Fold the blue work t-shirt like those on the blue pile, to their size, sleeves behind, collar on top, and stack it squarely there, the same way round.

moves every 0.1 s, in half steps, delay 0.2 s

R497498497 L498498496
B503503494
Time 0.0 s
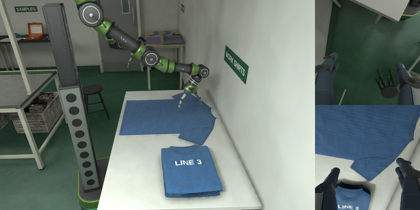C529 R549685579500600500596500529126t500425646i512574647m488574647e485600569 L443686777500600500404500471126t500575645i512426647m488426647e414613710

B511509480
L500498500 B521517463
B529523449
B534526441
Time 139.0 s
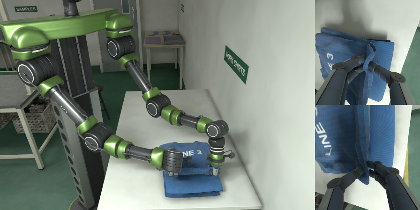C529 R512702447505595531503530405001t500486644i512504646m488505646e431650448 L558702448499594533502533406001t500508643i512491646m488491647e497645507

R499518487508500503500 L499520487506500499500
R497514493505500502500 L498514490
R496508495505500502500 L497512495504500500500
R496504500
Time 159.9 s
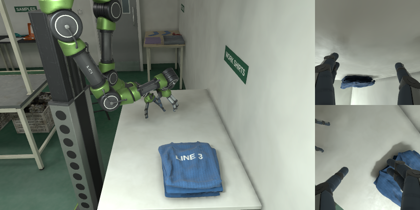C529 R511672552521597515580491441089t500446645i512552647m488553647e437627494 L489721614534578448588492547126t500575646i512426647m488426647e419630572

hold
hold
hold
hold
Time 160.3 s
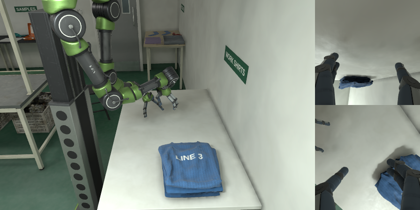C529 R511672555521597515582491443089t500446645i512552647m488553647e438627496 L487721616536578449587492549126t500575646i512426647m488426647e418630573

R507496492498506501500t500509500i500492500m500492500 L510490489501506497500
R518494483498512501500t500513500i500488500m500489500 L526478475502512495500
R536490468496520500500t500513500i500488500m500489500 L546462457505522491500
R546486457494526501500t500512500i500488500m500488500 L562450443506528489500
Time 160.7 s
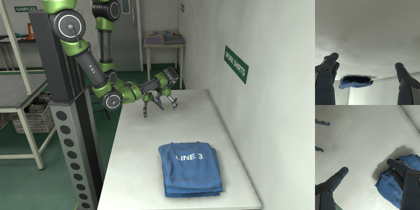C529 R511672555521597515581491442087t500447645i512551647m488552647e438627496 L488720616536578449587492548126t500575646i512426647m488426647e418630573

R553484452492532502500t500505500i500489500m500488500 L572442436508532488500
R555482453492534502500t500505500i500495500m500495500 L575440433507534486500
R557482452492534502500t500505500i500495500m500495500 L575440433507534486500
R557484452492534502500t500508499i500495499m500495499 L576440434507534486500
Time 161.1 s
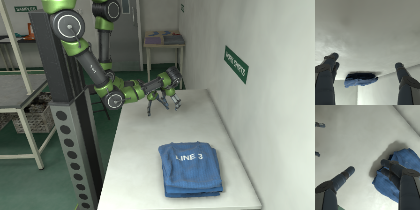C529 R518670549522597509573490432058t500462645i512537647m488537647e442626495 L497713608532579447593486534126t500575646i512426647m488426647e414630574

R557484452492534502500t500503500i500498500m500497500 L576440434507534486500
R557484452492534502500t500507499i500494499m500494499 L575438433507534486500
R557482452492532502500t500498500i500501500m500501500 L575438433504534485500
R557482452492532502500m500501500 L575438433504534485500
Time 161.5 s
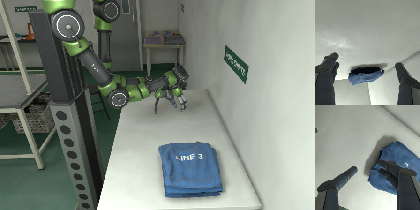C529 R529668541521598500558487419046t500468645i512531646m488532646e447624495 L510704597527579445596478514126t500575646i512426647m488426647e413630579

R557482452490534502500t500497501 L577438432505534487500
R557484452489534501500 L575440433507534486500
R555484453491534500500 L575440433507534486500
R557482452492532502500 L575440433507534486500
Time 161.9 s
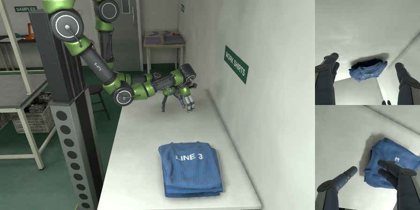C529 R539665532519598491541484410047t500467645i512531646m488532646e454620495 L524693585521579443595470494126t500575646i512426647m488426647e418632586

R556482450492532502500 L575438433507534486500
R557482452492532502500 L573440433507534486500
R552484454492532502500 L570442437505532487500
R547486459494528501500 L562448443506530489500
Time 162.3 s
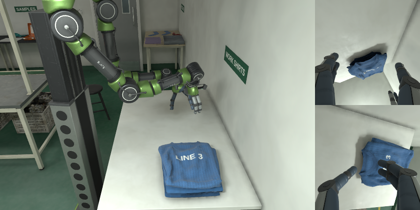C529 R549662524515597482523479405048t500467646i512532646m488532646e462616495 L537683574516580442589463473126t500575646i512426647m488426647e429632590

R537488465494522501500 L551456452505524491500
R528490474496518500500 L536468464504518494500
R515492484 L520480477
L507490490
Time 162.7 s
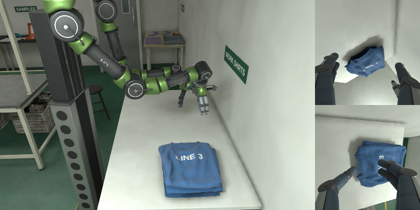C529 R558660517510597476507475403048t500467646i512532646m488532646e469611494 L548675564511581443580459456126t500575646i512426647m488426647e442631592

L501494497499502498500
L497496499
L497498499
hold
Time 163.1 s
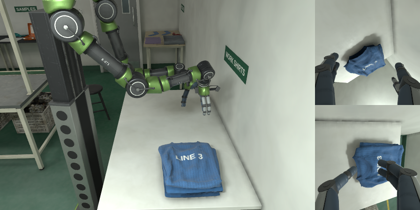C529 R560660515509596474502474403048t500467646i512532646m488532646e471609494 L551672561510582443577458453126t500575646i512426647m488426647e446630592

hold
hold
L497500499
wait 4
R497504499e503504501 L499504498e504506500
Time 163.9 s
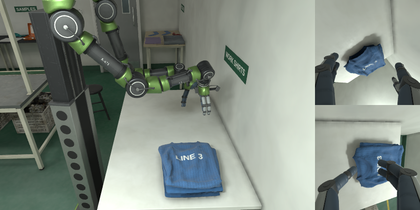C529 R560660515509596474502474403048t500467646i512532646m488532646e471609494 L551673561510581443577458453126t500575646i512426647m488426647e446630592

R497516499e503516501 L498516496e504518500
R497532499e503532501 L498532496e504534500
R497548499e503544501 L497548499e503546501
R499560498e502550499 L497560499e504552500
R499562498e502552499 L497562499e504554500
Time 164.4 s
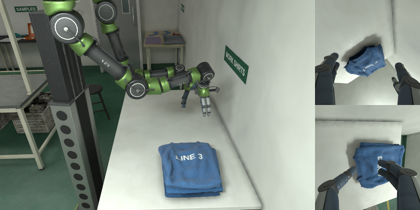C529 R560662515509596474502474403048t500467646i512532646m488532646e471612494 L551675561510581443577458453126t500575646i512426647m488426647e446633592

R497560499e502552499 L497560499e504554500
R497554497e502552499 L497556499e503552501
R497552497e502550499 L497552499e503552501
R497550499e503550501 L497550499e503552501
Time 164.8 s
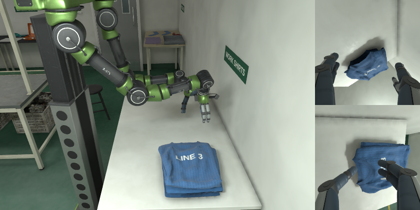C529 R560673515509596474502474403048t500467646i512532646m488532646e471621494 L551686561510581443577458453126t500575646i512426647m488426647e446642592

R497550499e503550501 L497550499e503552501
R497550499e503550501 L497548499e503552501
R497550499e503550501 L497550499e503552501
R497552499e503550501 L497550499e504552500
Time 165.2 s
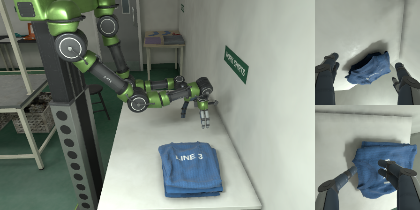C529 R560682515509596474502474403048t500467646i512532646m488532646e471630494 L551695561510581443577458453126t500575646i512426647m488426647e446651592

R497550499e503550501 L497550499e504552500
R497548499e503550501 L499548498e504552500
R497540499e503550501 L499540498e503552501
R497528499e503540501 L499528498e502542499
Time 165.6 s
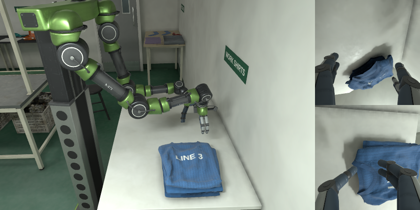C529 R560691515509596474502474403048t500467646i512532646m488532646e471639494 L551704561510581443577458453126t500575646i512426647m488426647e446660592

L497514499
hold
hold
hold
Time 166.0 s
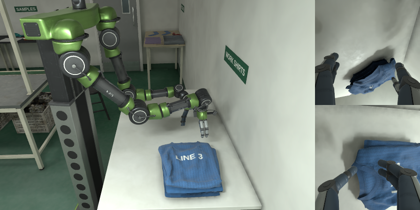C529 R560697515509596474502474403048t500467646i512532646m488532646e471647494 L551710561510581443577458453126t500575646i512426647m488426647e446668592

R499510498
R504520498
R506534499
R508544498
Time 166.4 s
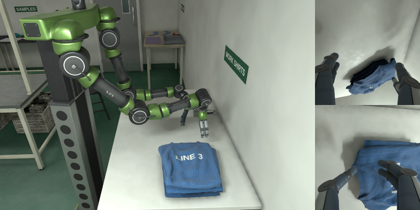C529 R560697515509596474502474403048t500467646i512532646m488532646e471647494 L551710561510581443577458453126t500575646i512426647m488426647e446668592

R508550498
R510552498
R510548498
R508544498
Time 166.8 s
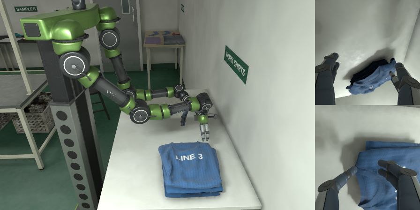C529 R562704515509596474502474403048t500467646i512532646m488532646e472646494 L551710561510581443577458453126t500575646i512426647m488426647e446668592

R506536499
R504528500
R502514499
hold
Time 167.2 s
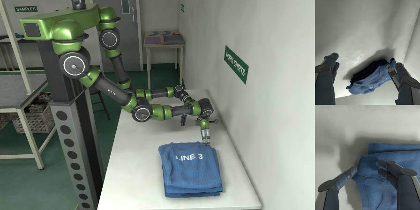C529 R563712515509596474502474403048t500467646i512532646m488532646e475643494 L551710561510581443577458453126t500575646i512426647m488426647e446668592

hold
R497500499
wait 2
R497502499t500505500i500496500m500495500
R497504499
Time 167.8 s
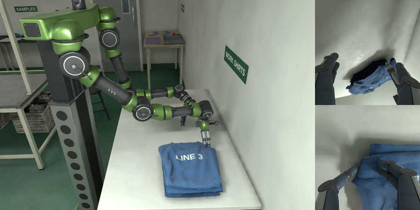C529 R564714515509596474502474403048t500467646i512532646m488532646e475642495 L551710561510581443577458453126t500575646i512426647m488426647e446668592

R497504499t500505500i500496500
Rt500505500i500496500m500495500
Rt500505500i500496500m500495500
Rt500505500i500496500
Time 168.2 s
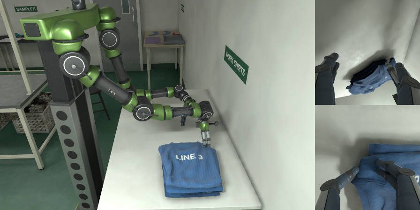C529 R564715515509596474502474403039t500472646i512528646m488528646e476642495 L551710561510581443577458453126t500575646i512426647m488426647e446668592

Rt500505500i500496500m500495500
Rt500505500i500496500m500495500
Rt500505500i500496500m500495500
Rt500505500i500496500m500495500
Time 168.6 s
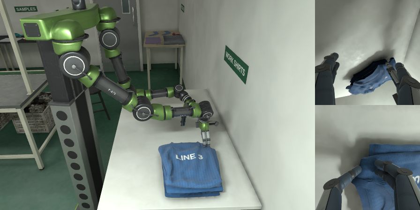C529 R564715515509596474502474403029t500478646i512524646m488523647e476642495 L551710561510581443577458453126t500575646i512426647m488426647e446668592

Rt500505500i500496500m500495500
Rt500505500i500496500m500495500
Rt500505500i500496501m500495500
Rt500505500i500496501m500495500
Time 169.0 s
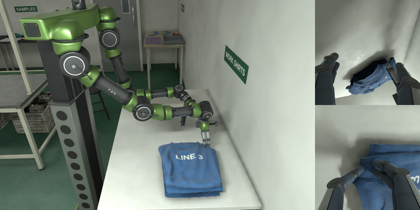C529 R564715515509596474502474403018t500484646i512520646m488518647e476642495 L551710561510581443577458453126t500575646i512426647m488426647e446668592

Rt500505500i500496500m500495500
Rt500505500i500494500m500495500
Rt500506500i500494500m500495500
Rt500506500i500494500m500495500
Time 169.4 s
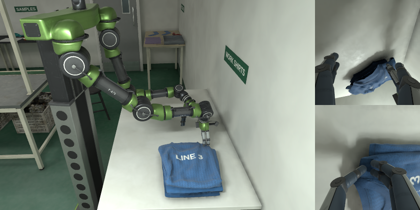C529 R564715515509596474502474403007t500490646i512515647m488512647e476642495 L551710561510581443577458453126t500575646i512426647m488426647e446668592

Rt500506500i500494500m500494500
Rt500505500i500494500m500494500
Ri500494500m500494500
Ri500494499m500493499
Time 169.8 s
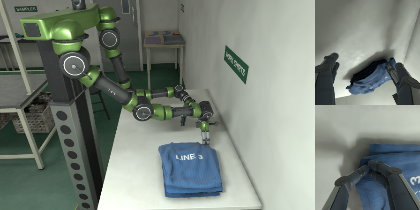C529 R564715515509596474502474403000t500496646i512509647m488507647e476642495 L551710561510581443577458453126t500575646i512426647m488426647e446668592

Ri500493499m500494499
Rt500514493i500489495m500489495
Rt500525484i500481490m500480489
Rt500532476i500475484m500474483
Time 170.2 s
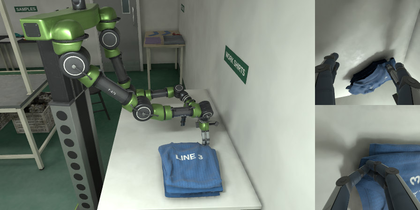C529 R564715515509596474502474403000t500496647i512505648m488504648e476642495 L551710561510581443577458453126t500575646i512426647m488426647e446668592

Ri500476485
Rt500526480m500477485
Rt500521484i500482489m500482489
Rt500517488i500486492m500486492
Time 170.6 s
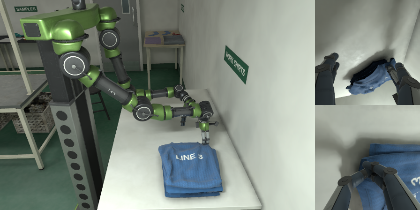C529 R564715515509596474502474403000t500509639i512496642m488494642e476642495 L551710561510581443577458453126t500575646i512426647m488426647e446668592

Rt500516488i500487492
R497494499497500499500t500504495i500497497m500497497
R498490501495500498500t500480504i500517503m500518503
R497486503491500500500t500464506i500526504m500528504
R496484506488500499500t500466507i500532505
R496482506487500500500
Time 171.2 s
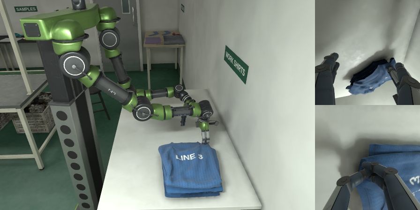C529 R564714515510596473502472404000t500505638i512497641m488496641e475642495 L551710561510581443577458453126t500575646i512426647m488426647e446668592

R496486506487502500500t500477505m500524505
R498488505487500500500t500491501
R499492507487500500500
R499494507487500500500
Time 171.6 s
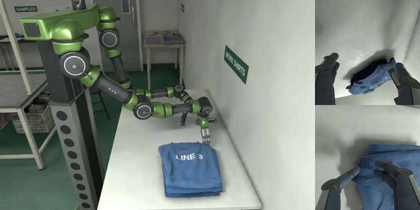C529 R564712516509593465502465406035t500473645i512527646m488523646e476642497 L551710561510581443577458453126t500575646i512426647m488426647e446668592

R498496505485500500500
R496498506484500499500
R494502507484500499500
R496506506484500499500
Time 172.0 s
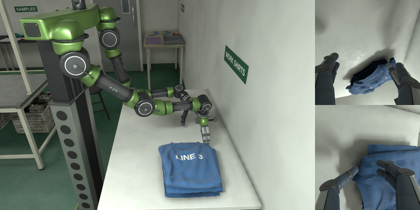C529 R564711517509590458502457410041t500470646i512528646m488528647e477639500 L551710561510581443577458453126t500575646i512426647m488426647e446668592

R496508506484500499500
R496512506485500500500
R495512504487500500500
R495510504489500501500
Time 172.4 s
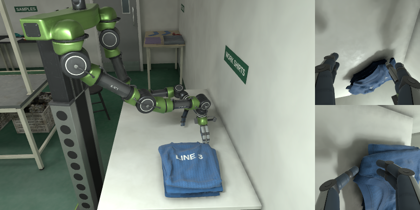C529 R564713519510585449501449414041t500470646i512528646m488528647e478637504 L551710561510581443577458453126t500575646i512426647m488426647e446668592

R495506503491500500500
R496502500
R495500498
hold
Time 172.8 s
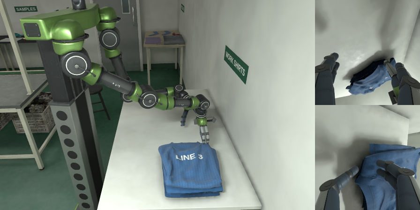C529 R564715519510582443501443418041t500470646i512528646m488528647e481632507 L551710561510581443577458453126t500575646i512426647m488426647e446668592

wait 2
R498502490
R499506483
R497504475
R496500473
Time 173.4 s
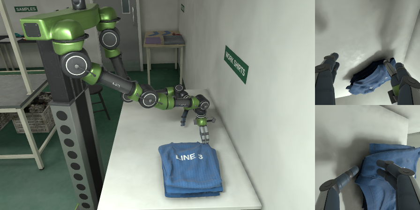C529 R564715519510582443501443418041t500470646i512528646m488528647e481631507 L551710561510581443577458453126t500575646i512426647m488426647e446668592

R496498473
R496494478
R496490482
R498484486
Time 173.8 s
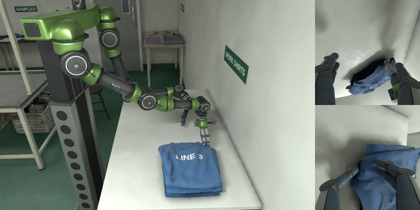C529 R564716515510582443501443418041t500470646i512528646m488528647e480634505 L551710561510581443577458453126t500575646i512426647m488426647e446668592

R496482486
R497480488
R498480490
R497482493
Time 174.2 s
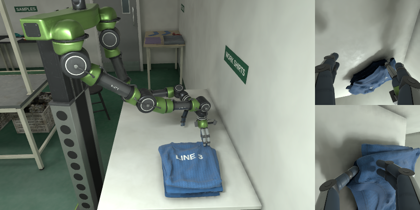C529 R564714513510582443501443418041t500470646i512528646m488528647e479636503 L551710561510581443577458453126t500575646i512426647m488426647e446668592

R497488495
hold
hold
R497496499
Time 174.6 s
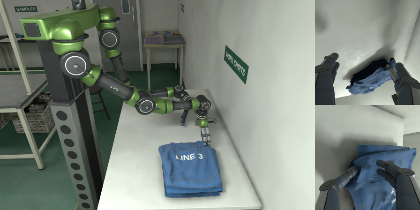C529 R564711512510582443501443418041t500470646i512528646m488528647e478638503 L551710561510581443577458453126t500575646i512426647m488426647e446668592

hold
hold
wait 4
R497502499506500499500t500505500i500495500m500495500
R497504499513500499500
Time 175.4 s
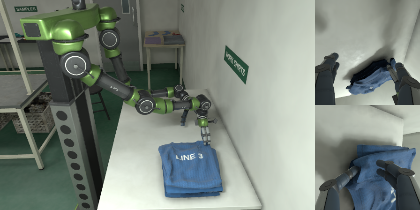C529 R564711512510582443501443418041t500470646i512528646m488528647e478638503 L551710561510581443577458453126t500575646i512426647m488426647e446668592

R498506501517500499500t500505500m500495500
R498506501520500500500t500505500i500495500m500495500
R496506502520500500500t500505500i500496500m500495500
R496506502520500500500t500505500i500496500m500495500
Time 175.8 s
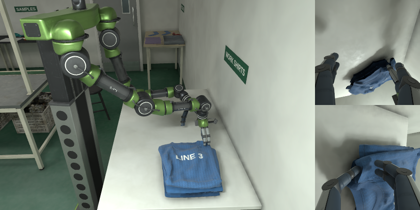C529 R564712512510585449501448414031t500475646i512524646m488523647e477639501 L551710561510581443577458453126t500575646i512426647m488426647e446668592

R497504503518500501500t500505500i500495500m500495500
R497502503518500501500t500505500m500495500
R497502503513500500500t500505500i500496500m500495500
R496504506t500505500i500495500m500495500
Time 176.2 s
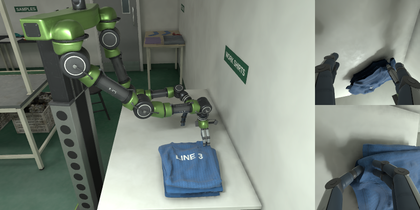C529 R564713513510591459501458409020t500481646i512519646m488518647e476641498 L551710561510581443577458453126t500575646i512426647m488426647e446668592

R497504508t500505500m500495500
R497502508t500505500i500495500m500495500
R497500508t500505500i500495500m500495500
R497500508t500505500i500495500m500495500
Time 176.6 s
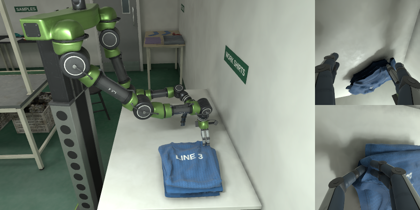C529 R564714514510592463501463407009t500487646i512514646m488512647e476641497 L551710561510581443577458453126t500575646i512426647m488426647e446668592

Rt500505500i500495500m500494500
Rt500505500i500495500m500494500
Rt500506500i500494500m500494500
Rt500506499i500494499m500493499
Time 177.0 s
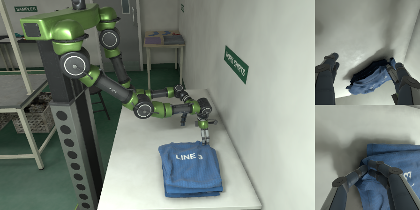C529 R564714516509592463501462407000t500492646i512509647m488508647e476641498 L551710561510581443577458453126t500575646i512426647m488426647e446668592

Rt500504499i500493499
Rt500504498i500497499m500495498
Rt500516492i500488494m500486493
Rt500527484i500479489m500477488
Rt500534476i500473484m500471483
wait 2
Rt500532478
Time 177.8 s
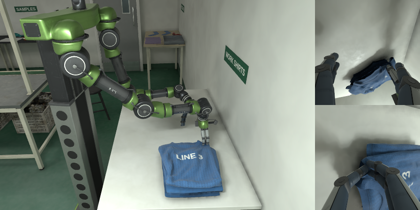C529 R564714516510592463501462407000t500495646i512506647m488505648e476641498 L551710561510581443577458453126t500575646i512426647m488426647e446668592

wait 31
Li500501500m500501500
R497488497502500499500 Lt500491500i500509500m500509500
R497476497505500497500 Lt500488500i500512500m500512500
R493462494510498498500 Li500510499m500510499
R490450492514498496500 Lt500490499i500510499m500510499
R486444489515498495500 Lt500489499i500510499m500510499
R484442485515498495500 Lt500489500i500512500m500512500
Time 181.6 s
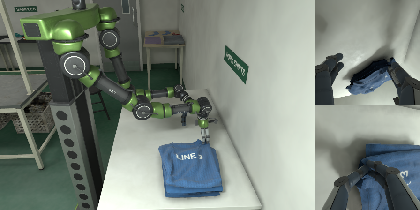C529 R564711515510593465501465406000t500495646i512506647m488505648e474643497 L551710561510581443577458453110t500564646i512437647m488437647e446668592

R480442481517498494500 Lt500488500i500512500m500512500
R477444478517498494500 Lt500488500i500513500m500513500
R472448473519498493500 Lt500488500i500512500m500512500
R471450471519498493500 Lt500496500i500504500m500503500
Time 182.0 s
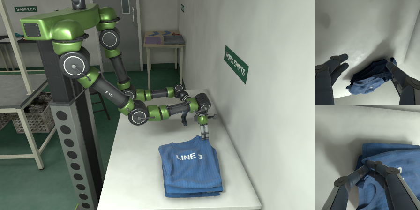C529 R562702514514596474502474403000t500495646i512506647m488505648e469648493 L551710561510581443577458453085t500552646i512450647m488450647e446668592

R468454469519500493500 L499496494501502497500t500485498i500512499m500512499
R465458468519500493500 L503494488504506494500t500496500i500503500m500503500
R464462464517500494500 L506490480505510491500t500485498i500512499m500512499
R461466463517500494500 L510488473507512486500t500504501i500498501m500498501
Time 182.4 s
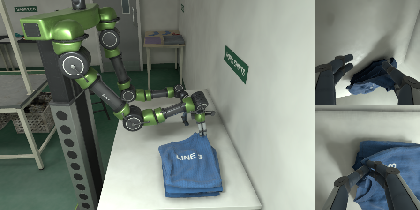C529 R557693509518597485502485401000t500495646i512506647m488505648e463653488 L551710561510581443577457452064t500541645i512460646m488460646e446668592

R460470461517500494500 L510488469507514486500
R457476460520500495500 L510486469508516483500
R457480458520500495500 L510486469508516483500
R456484456518500496500 L510486469506516484500
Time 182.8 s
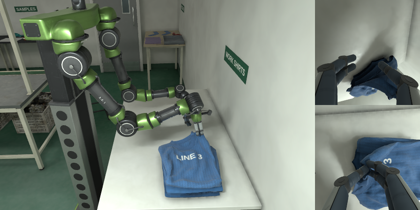C529 R551688503522598496501495400000t500495645i512506647m488505648e456658483 L553709557512583445571454446054t500536645i512465647m488465647e447668591

R454486457518500496500 L512486468507516486500
R454490457516500497500 L512488468507516486500
R455494459514500498500 L511488471509516485500
R455498459513500499500 L511488471509516485500
